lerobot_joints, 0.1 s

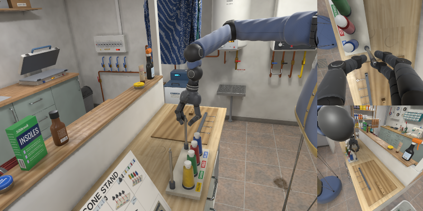R joints 87 51 -98 126 -76 -16 173, 633 -227 1054, 16 6 -99, 97 -19 14, 14, tips 0 -20 176, 15 21 178, -15 12 175. Torso joints 890. Base. Camera 376 784 1600, 35 -85 -39, -94 -35 -7
{"j1.pos": 87.1, "j2.pos": 51.2, "j3.pos": -98.2, "j4.pos": 125.5, "j5.pos": -76.4, "j6.pos": -15.5, "j7.pos": 173.3, "grip.pos": 9, "thumb_x.pos": 0.0, "thumb_y.pos": -20.2, "thumb_z.pos": 175.6, "index_x.pos": 15.2, "index_y.pos": 20.5, "index_z.pos": 177.7, "middle_x.pos": -15.2, "middle_y.pos": 11.9, "middle_z.pos": 175.4, "t1.pos": 890.1, "forward.pos": 0.0, "left.pos": 0.0, "turn_left.pos": 0.0}

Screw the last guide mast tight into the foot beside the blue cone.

{"j1.pos": 87.1, "j2.pos": 51.1, "j3.pos": -98.2, "j4.pos": 125.5, "j5.pos": -76.4, "j6.pos": -15.5, "j7.pos": 173.3, "grip.pos": 13, "thumb_x.pos": 0.0, "thumb_y.pos": -22.3, "thumb_z.pos": 176.6, "index_x.pos": 15.2, "index_y.pos": 22.4, "index_z.pos": 177.7, "middle_x.pos": -15.2, "middle_y.pos": 19.9, "middle_z.pos": 177.4, "t1.pos": 890.1, "forward.pos": 0.0, "left.pos": 0.0, "turn_left.pos": 0.0}
